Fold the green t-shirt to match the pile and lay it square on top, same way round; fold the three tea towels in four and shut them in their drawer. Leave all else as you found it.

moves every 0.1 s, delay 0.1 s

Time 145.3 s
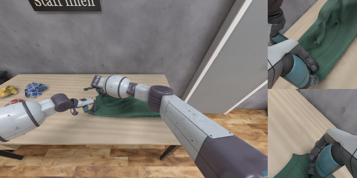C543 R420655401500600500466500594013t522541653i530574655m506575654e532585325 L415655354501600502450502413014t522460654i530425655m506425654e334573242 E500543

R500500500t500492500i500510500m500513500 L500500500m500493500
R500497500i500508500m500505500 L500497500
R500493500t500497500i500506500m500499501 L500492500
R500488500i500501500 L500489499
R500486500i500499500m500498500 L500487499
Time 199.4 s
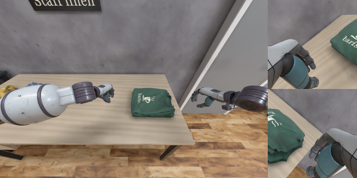C543 R605618345495598517475483595025t521535653i530580654m506580655e672534218 L456619355503599517482517403024t521464654i530420654m506419654e344568271 E500543

L498501500500499500500
hold
L500500501
hold
hold
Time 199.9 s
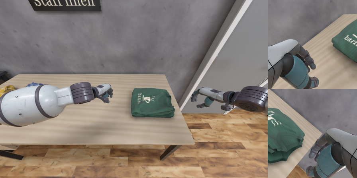C543 R605619345495598517475483595025t521535653i530580654m506580655e672535218 L455619355503599517483517403024t521464654i530420654m506419654e344568271 E500543

Rt505503500i500506501m500501500
Rt533516497i501527502m500515504
Rt557539482i504562491m499556504
Rt556559462i506574476m500589485
Rt525568449i506564465m501580472
Rt493556456i504533476
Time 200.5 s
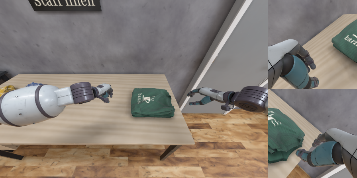C543 R605619345495598517475483595050t587583627i535653641m505656652e672535218 L455619355503599517483517403024t521464654i530420654m506419654e344568271 E500543

Rt484532473i502514487m501516487
Rt490510492i501505494m500510490
Rt494503500
R497501500501499500500
R490502500502497501500i500501500
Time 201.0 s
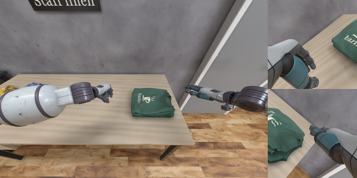C543 R605619345495598517475483595036t574627593i538677619m506689627e672535218 L455619355503599517483517403024t521464654i530420654m506419654e344568271 E500543

R482504500502495501500t499501500
R475506500503493502500t500501499
R469508501504491502500t501500498
R465509501505489502500t501500499i500500499
R464509501505489503500t499500500
